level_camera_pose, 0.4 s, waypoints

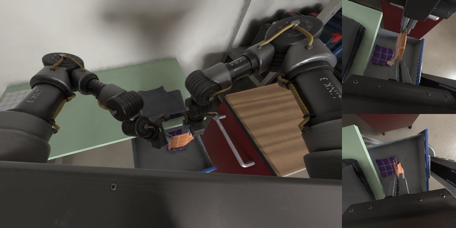R 97 544 235, 2 100 -5, 29 -5 -96, 4. L -6 541 204, 54 84 11, 29 -5 -96, 4. Base. Head 3 58. Camera 1513, 0 85 53, 100 0 0
R524636309502600495529495404004 L499635301554584511529495404004 B500500500 E500500

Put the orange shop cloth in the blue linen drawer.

R524636309502600495529495404005 L498635301554584511528495404002 B500500484 E499500
